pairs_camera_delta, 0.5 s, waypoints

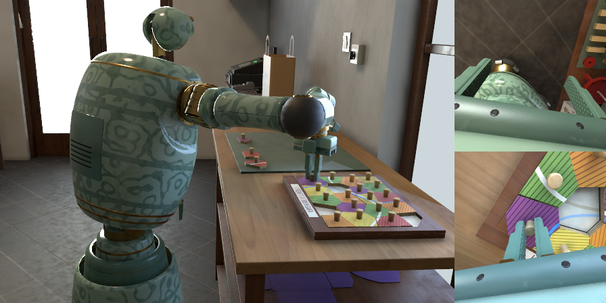R 245 69 1220, -1 96 28, 81 18 -57, 14. L -254 268 1764, -2 96 27, 100 4 -8, 110. Base. Camera 1243, 2 -96 -28

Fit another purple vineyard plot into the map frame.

R: position x=+0 y=+1 z=+0 grip=+22 | L: position x=+0 y=+0 z=+0 | base forward=+0 left=+0 turn_left=+0.0
